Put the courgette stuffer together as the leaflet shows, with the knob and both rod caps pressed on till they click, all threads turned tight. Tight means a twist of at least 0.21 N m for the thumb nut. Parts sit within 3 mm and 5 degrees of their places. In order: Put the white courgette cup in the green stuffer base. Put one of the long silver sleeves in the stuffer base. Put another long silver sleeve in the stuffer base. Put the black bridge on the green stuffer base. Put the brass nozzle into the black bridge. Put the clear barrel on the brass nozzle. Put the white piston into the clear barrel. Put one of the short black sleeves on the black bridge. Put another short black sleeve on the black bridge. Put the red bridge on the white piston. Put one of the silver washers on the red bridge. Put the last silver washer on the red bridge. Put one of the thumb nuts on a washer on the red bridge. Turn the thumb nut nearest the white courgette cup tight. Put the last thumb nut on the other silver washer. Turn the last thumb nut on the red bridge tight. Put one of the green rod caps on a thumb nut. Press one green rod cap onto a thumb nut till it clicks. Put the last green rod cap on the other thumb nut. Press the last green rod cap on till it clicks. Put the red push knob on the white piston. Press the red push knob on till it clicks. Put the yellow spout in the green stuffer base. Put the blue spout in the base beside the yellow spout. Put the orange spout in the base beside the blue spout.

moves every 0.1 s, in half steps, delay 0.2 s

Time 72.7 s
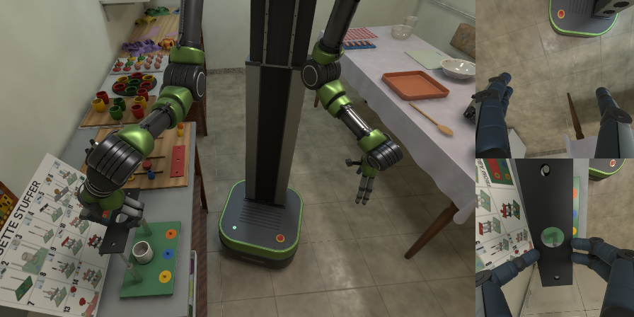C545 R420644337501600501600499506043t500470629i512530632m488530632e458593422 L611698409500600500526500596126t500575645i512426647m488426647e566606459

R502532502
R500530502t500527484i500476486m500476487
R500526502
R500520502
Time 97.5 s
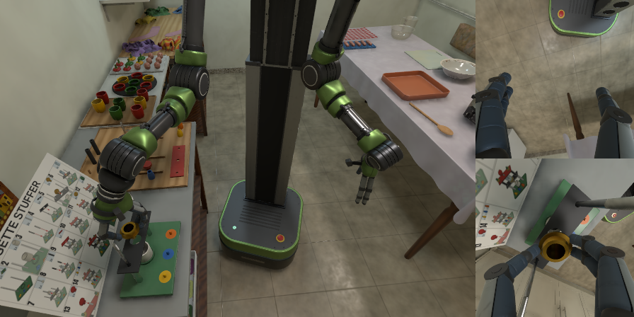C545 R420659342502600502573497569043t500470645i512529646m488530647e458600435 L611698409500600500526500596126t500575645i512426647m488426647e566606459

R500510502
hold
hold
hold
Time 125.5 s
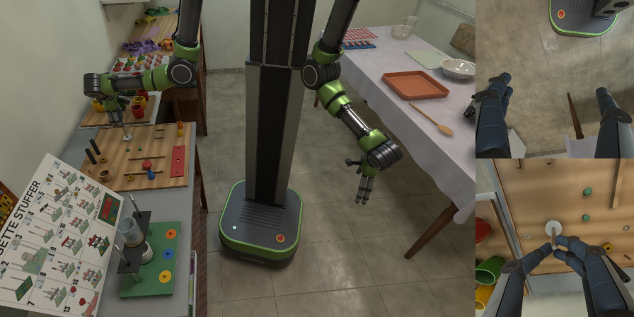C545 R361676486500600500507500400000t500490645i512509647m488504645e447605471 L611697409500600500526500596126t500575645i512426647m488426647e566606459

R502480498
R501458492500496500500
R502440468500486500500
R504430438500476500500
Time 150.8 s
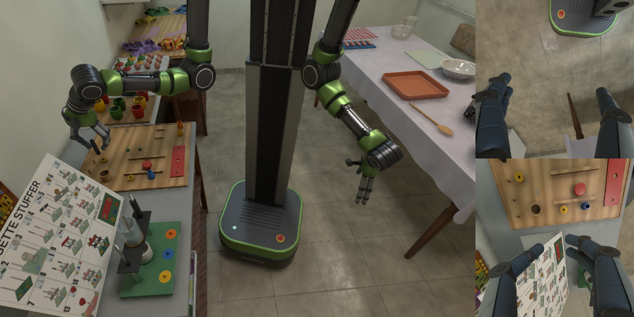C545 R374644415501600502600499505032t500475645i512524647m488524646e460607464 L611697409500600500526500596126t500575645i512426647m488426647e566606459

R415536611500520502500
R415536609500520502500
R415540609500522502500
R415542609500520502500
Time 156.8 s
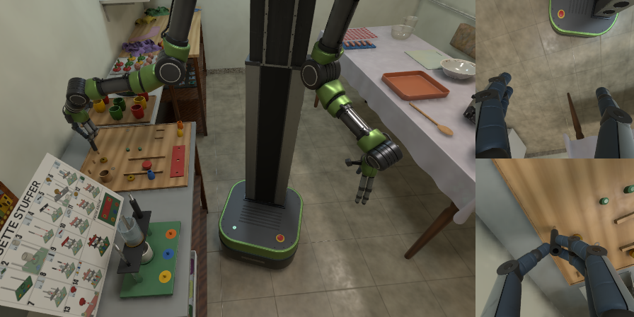C545 R337673461500600500596501473007t500486645i512510647m488510646e438603467 L611697409500600500526500596126t500575645i512426647m488426647e566606459

R567430398500488498500
R569434394498488498500
R569438392498488498500
R569440392500488500500
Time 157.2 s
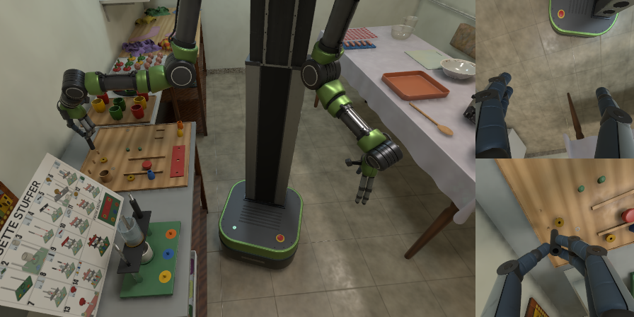C545 R345660447499600500598501479007t500486645i512510647m488510646e446605465 L611697409500600500526500596126t500575645i512426647m488426647e566606459

R569442392500488500500
R569444392500488500500
R569444392498488498500
R569446390498488498500
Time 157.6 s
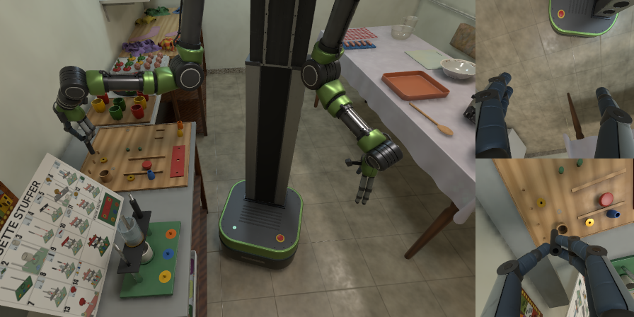C545 R356651429499600500599501485007t500486645i512510647m488510646e452606463 L611697409500600500526500596126t500575645i512426647m488426647e566606459

R569446390498488498500
R569446390500488500500
R571448390500488500500
R571448390500488500500
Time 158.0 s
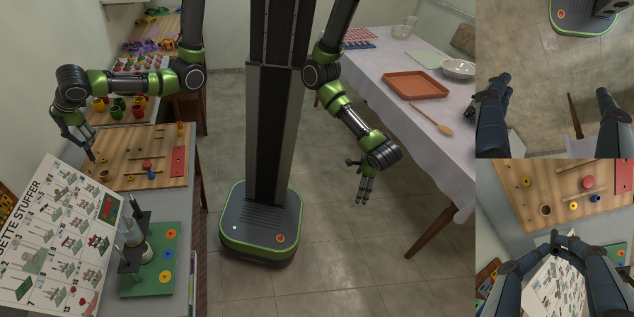C545 R367642411500600500600500492007t500486645i512510647m488510646e453606459 L611697409500600500526500596126t500575645i512426647m488426647e566606459

R571448388498488500500
R571450388498488500500
R571450388498488498500
R571452388500488498500
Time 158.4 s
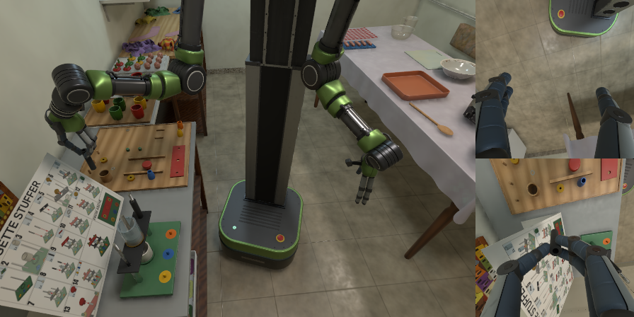C545 R378634393499600501600501499007t500486645i512510647m488510646e452605453 L611697409500600500526500596126t500575645i512426647m488426647e566606459

R571452388500488500500
R571454388500488500500
R571454388500488500500
R571454388498488498500
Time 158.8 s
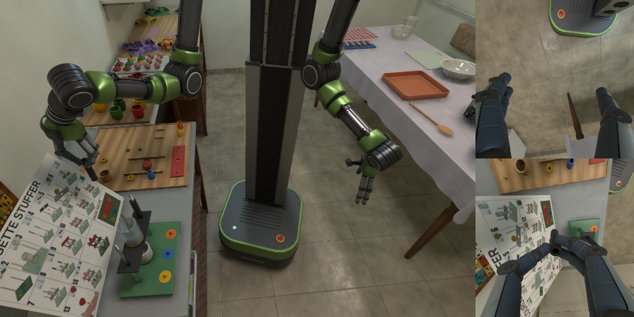C545 R390626374499600500600501505007t500486645i512510647m488510646e451602443 L611697409500600500526500596126t500575645i512426647m488426647e566606459

R571454388498488500500
R571456388498488500500
R571460386500488500500
R573464386500488500500
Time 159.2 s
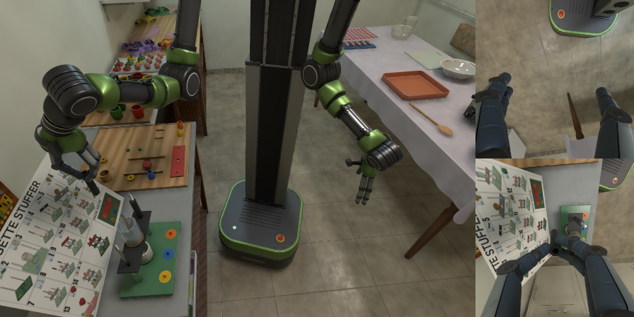C545 R401619356499600500599501512007t500486645i512510647m488510646e451597430 L611698409500600500526500596126t500575645i512426647m488426647e566606459

R573468386500488500500
R569478392498490500500
R560490406498490500500
R542510435
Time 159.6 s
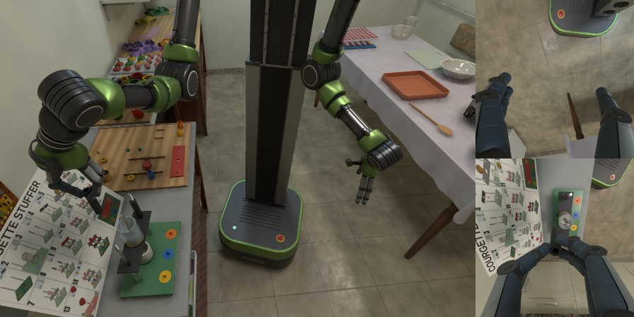C545 R412613337499600501598501519007t500486645i512510647m488510646e453589417 L611698409500600500526500596126t500575645i512426647m488426647e566606459

R524526463
R511524487
R504514498
hold
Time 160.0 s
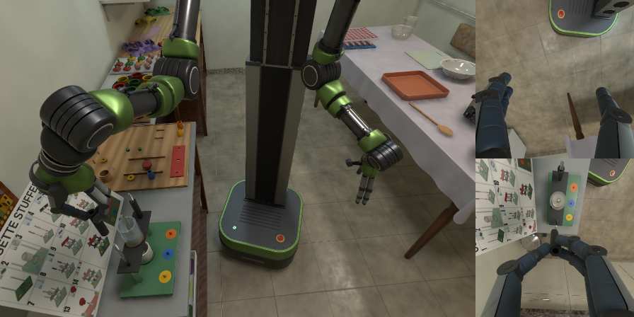C545 R420614324499600501597501523007t500486645i512510647m488510646e456583409 L611698409500600500526500596126t500575645i512426647m488426647e566606459

hold
hold
hold
hold
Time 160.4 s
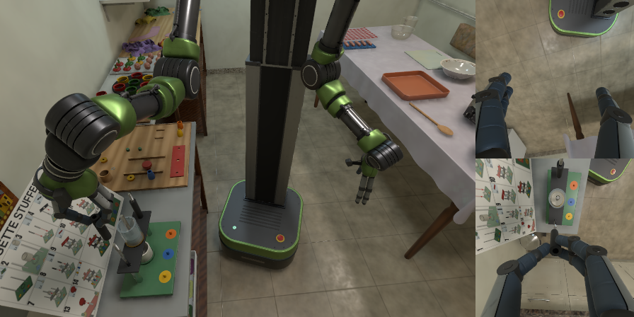C545 R421616323499600500597501523007t500486645i512510647m488510646e456583409 L611698409500600500526500596126t500575645i512426647m488426647e566606459

hold
R498498504
hold
R498498504
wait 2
R500518502502500496500
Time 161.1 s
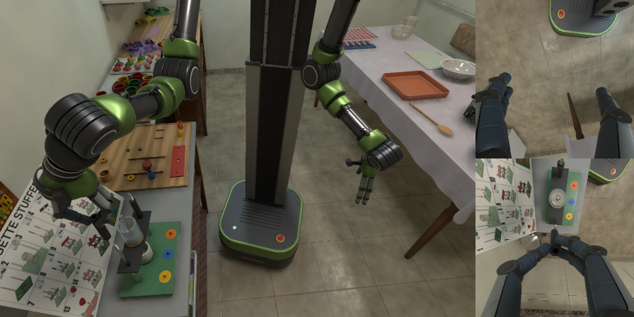C545 R421616323499600500597501523007t500486645i512510647m488510646e456583409 L611698409500600500526500596126t500575645i512426647m488426647e566606459

R500536502502500494500
R500546502502500494500
R498544502
R500536502
R500528502
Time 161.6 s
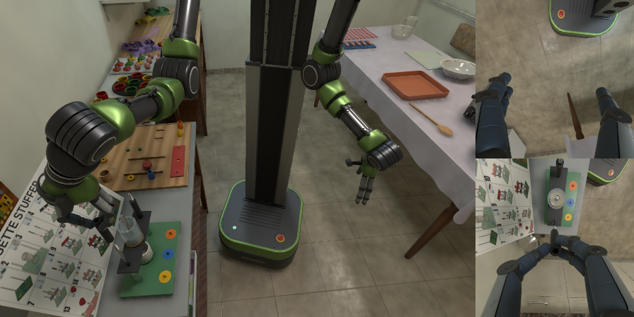C545 R421621323502600501597498523007t500486645i512510647m488510646e456584409 L611698409500600500526500596126t500575645i512426647m488426647e566606459

hold
hold
hold
Ri500493497
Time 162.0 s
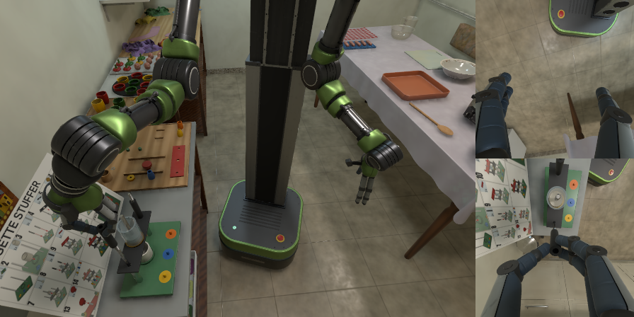C545 R420626323502600501597498523007t500486645i512510647m488510646e456584410 L611698409500600500526500596126t500575645i512426647m488426647e566606459

hold
hold
R500516502t500511496i500490495m500491496
R500538502t500516493i500486493m500487494
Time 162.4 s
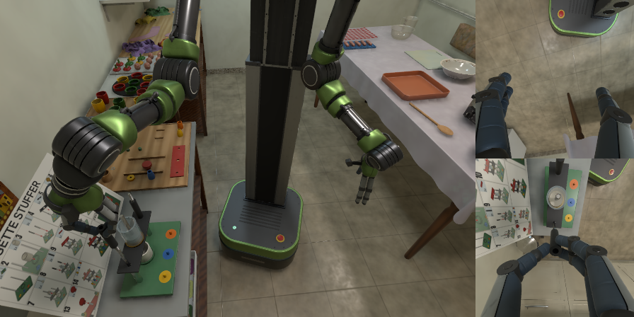C545 R420626323502600501597498523007t500486645i512510646m488510646e456584410 L611698409500600500526500596126t500575645i512426647m488426647e566606459

R500566504
R500586504t500516493i500486494m500487494
R500598504
R502608504
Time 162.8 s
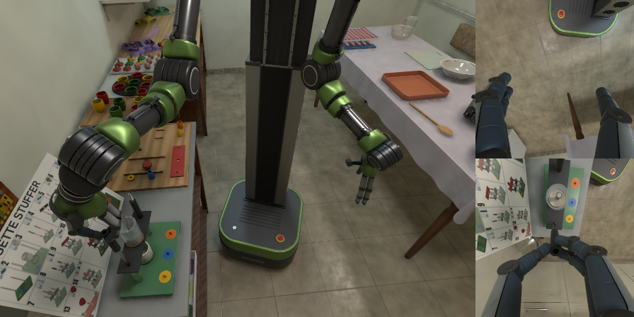C545 R420632323502600501597498523005t500487644i512509645m488509645e456585410 L611698409500600500526500596126t500575645i512426647m488426647e566606459

R500584500
R500564502
R502544502500500500500
R502530504
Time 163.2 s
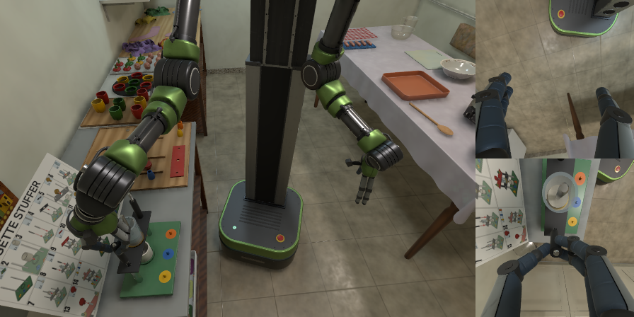C545 R420648323502600502597497523005t500487644i512509646m488509645e456585411 L611698409500600500526500596126t500575645i512426647m488426647e566606459

hold
R500508504
R500502502
hold
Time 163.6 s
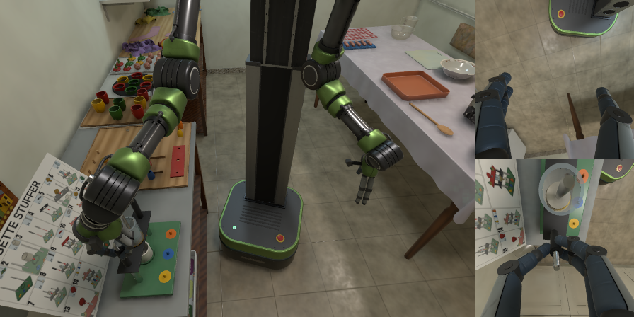C545 R421653323502600502597497523005t500487644i512509646m488509645e456584410 L611698409500600500526500596126t500575645i512426647m488426647e566606459

hold
Rt500512495i500490495m500490496
Rt500504499i500496499m500497499
Rt500499500i500501500m500501500
Rt500498500i500502500m500502500
Rt500497500i500503500m500503500
